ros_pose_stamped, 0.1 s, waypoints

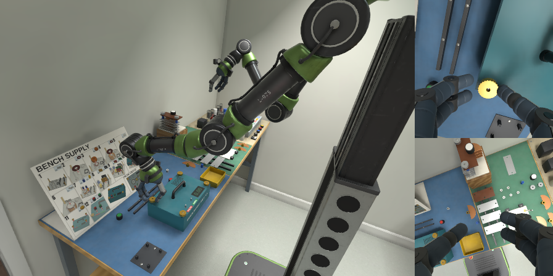R 534 -266 1243, 37 -4 -93, -26 -96 -6, 42, tips 0 -30 145, 12 29 147, -12 29 146. L 545 253 901, 2 1 -100, -98 -21 -2, 30, tips 0 26 146, 12 -21 147, -12 -22 147. Base. Camera 85 817 1556, 35 -82 -46, -90 -43 9
right_pose: {position: {x: 0.5340, y: -0.2657, z: 1.2429}, orientation: {x: -0.973, y: 0.133, z: -0.190, w: 0.006}}
right_gripper: {position: 0.0417}
right_thumb: {thumb_x: 0.0000, thumb_y: -0.0299, thumb_z: 0.1453}
right_index: {index_x: 0.0115, index_y: 0.0290, index_z: 0.1469}
right_middle: {middle_x: -0.0115, middle_y: 0.0289, middle_z: 0.1464}
left_pose: {position: {x: 0.5449, y: 0.2532, z: 0.9010}, orientation: {x: -0.777, y: 0.629, z: -0.005, w: 0.011}}
left_gripper: {position: 0.0303}
left_thumb: {thumb_x: 0.0000, thumb_y: 0.0256, thumb_z: 0.1463}
left_index: {index_x: 0.0115, index_y: -0.0215, index_z: 0.1471}
left_middle: {middle_x: -0.0115, middle_y: -0.0222, middle_z: 0.1467}
base: {forward: 0.0000, left: 0.0000, turn_left: 0.000}

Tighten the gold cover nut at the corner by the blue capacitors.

right_pose: {position: {x: 0.5340, y: -0.2660, z: 1.2428}, orientation: {x: -0.973, y: 0.133, z: -0.190, w: 0.006}}
right_gripper: {position: 0.0408}
right_thumb: {thumb_x: 0.0000, thumb_y: -0.0301, thumb_z: 0.1453}
right_index: {index_x: 0.0115, index_y: 0.0287, index_z: 0.1469}
right_middle: {middle_x: -0.0115, middle_y: 0.0286, middle_z: 0.1462}
left_pose: {position: {x: 0.5394, y: 0.2514, z: 0.9123}, orientation: {x: -0.969, y: 0.248, z: 0.000, w: 0.003}}
left_gripper: {position: 0.0265}
left_thumb: {thumb_x: 0.0000, thumb_y: 0.0225, thumb_z: 0.1454}
left_index: {index_x: 0.0115, index_y: -0.0213, index_z: 0.1470}
left_middle: {middle_x: -0.0115, middle_y: -0.0220, middle_z: 0.1466}
base: {forward: 0.0000, left: -0.0002, turn_left: 0.000}
